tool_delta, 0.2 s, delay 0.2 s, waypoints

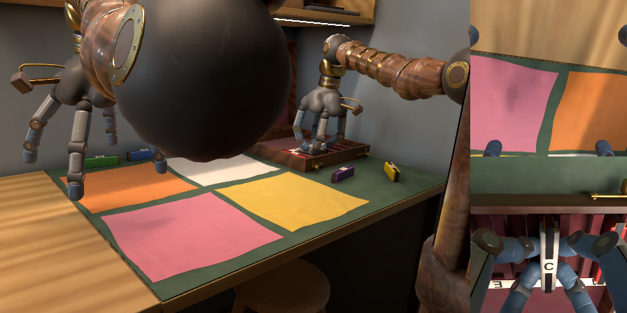R 244 278 1081, -12 99 7, -99 -12 10, 27, tips 0 -24 178, 23 1 178, 1 23 177, -23 -1 177. L -233 196 624, -8 99 11, -99 -8 -7, 195, tips 0 110 179, 110 0 179, 0 -110 179, -110 0 179. Base. Camera 324, 1 28 96, 100 -3 0

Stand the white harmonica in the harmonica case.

R501499504500500500486t501509495i490492495m491491495r509508495 L500500500499500498500 B499501500
